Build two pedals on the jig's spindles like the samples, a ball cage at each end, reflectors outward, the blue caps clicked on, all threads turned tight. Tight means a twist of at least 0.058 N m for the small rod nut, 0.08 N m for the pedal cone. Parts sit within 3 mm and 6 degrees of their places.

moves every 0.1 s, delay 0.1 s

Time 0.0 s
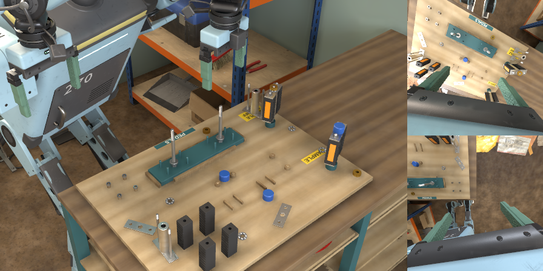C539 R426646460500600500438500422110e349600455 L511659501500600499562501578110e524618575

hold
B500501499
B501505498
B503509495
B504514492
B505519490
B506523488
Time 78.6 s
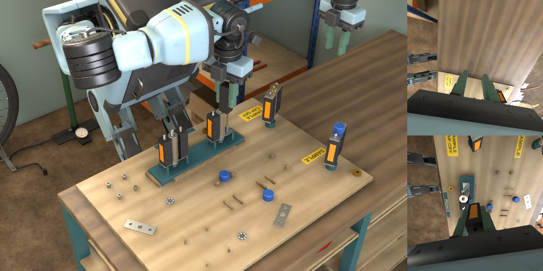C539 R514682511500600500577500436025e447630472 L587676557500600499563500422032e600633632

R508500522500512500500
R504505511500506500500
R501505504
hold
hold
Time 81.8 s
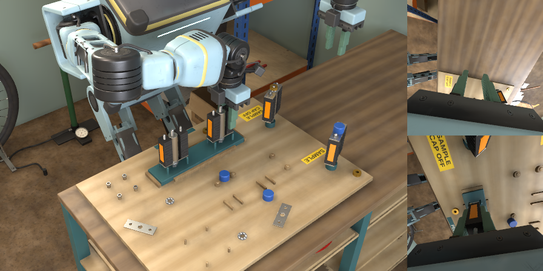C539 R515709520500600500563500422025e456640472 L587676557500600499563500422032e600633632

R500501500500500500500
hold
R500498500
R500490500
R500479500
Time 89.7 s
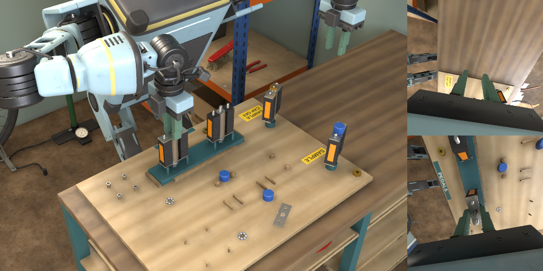C539 R481695493501600501564500423023e408638466 L587676557500600499563500422032e600633632

hold
R500501500501500500510
hold
hold
hold
R500494500
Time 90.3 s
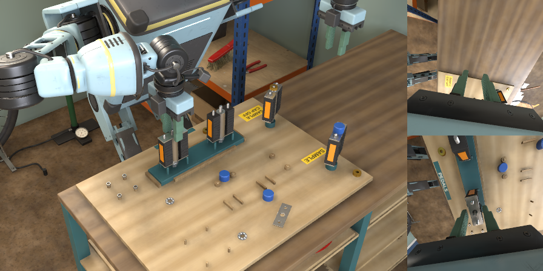C539 R481695493501600502564501423033e408639465 L587676557500600499563500422032e600633632

R501485500500499500500
R511482493499497500500
R529486482499494500503
R544497473500491500500e537499497
R551511468500490500500e544505497
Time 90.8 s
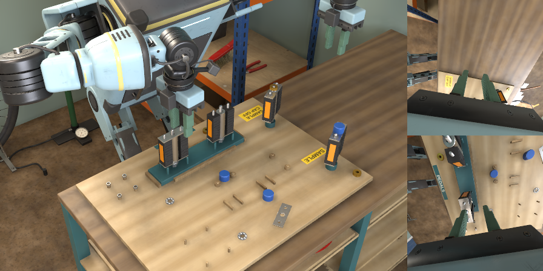C539 R489689488501600501569500427036e413637465 L587676557500600499563500422032e600633632

R554520466500489500500e547510498
R556523466499489500500e550512501
R556523466499489500500e551515504
R556522466499488499500e551515508
R553522467499489499500
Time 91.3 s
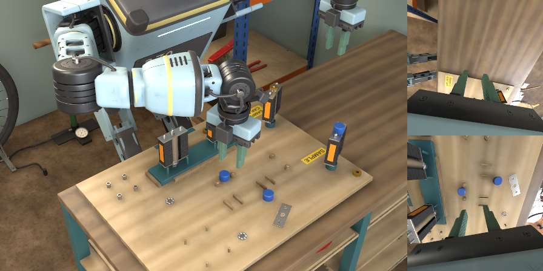C539 R518699471500600502582501443036e438642465 L587676557500600499563500422032e600633632

R548521470499490499500
R543520473499491499500
R537523477498492499500
R529524482498494500500
R518521489499497500500
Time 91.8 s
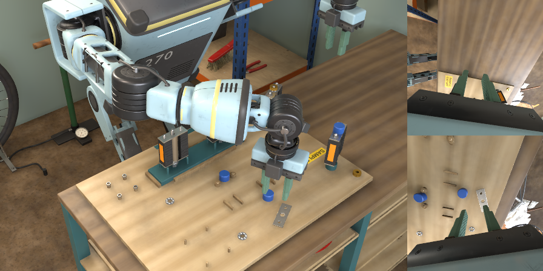C539 R541710457500600501590500457036e464652474 L587676557500600499563500422032e600633632

R508515495
R502507498499499499500
hold
R500500499
hold
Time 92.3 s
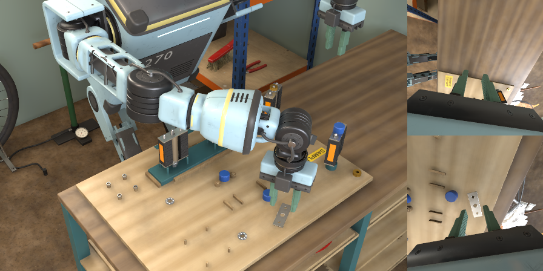C539 R545716454501600500591500459036e471656478 L587676557500600499563500422032e600633632

R500502500
R500507500
R500513500
R501516500501500500500e503505502
R501516500
R500511500
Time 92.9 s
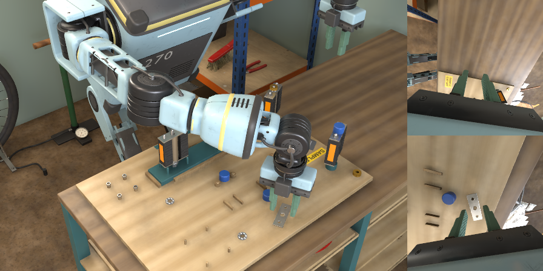C539 R545720454501600501591500459036e472658478 L587676557500600499563500422032e600634632

R500507501
hold
hold
R500500500500500500464
hold
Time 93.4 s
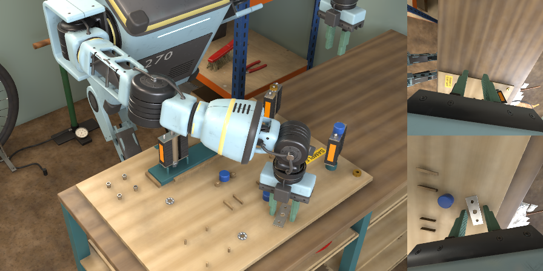C539 R545724454501600501591500459036e472660478 L587676557500600499563500422032e600634632

hold
hold
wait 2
R499493503500501500500
R497484508500502500500
R491473521500505500500
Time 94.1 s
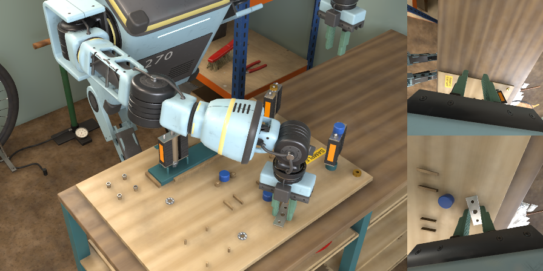C539 R545723455501600501591500459023e471659478 L587676557500600499563500422032e600634632

R485467535500508500500
R480465544500510500500e474471487
R478466550501511500500e475472490
R478467551501511501500e480474494 Le500501501
R477468552501512501500e484478497
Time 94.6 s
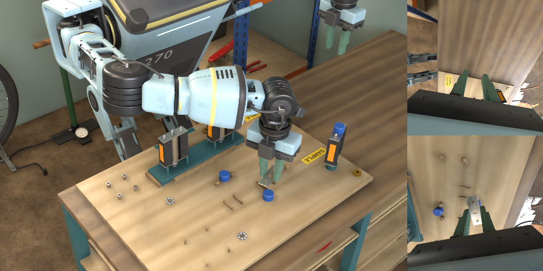C539 R537706473502600500584499446023e459646472 L587676557500600499563499422032e600633632

R479465551501512500500e488474501
R478467552501511501500e492474504
R478467551501511501500e494474506
R479470549501511500500e495475507
R482477542501509500500
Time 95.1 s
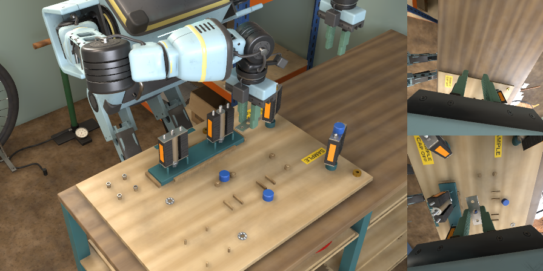C539 R525689500501600500571500430023e452633472 L587676557499600499563500422032e600633632

R486484535501508500500
R491495522501505501500
R495502513500503501500
hold
R500501502
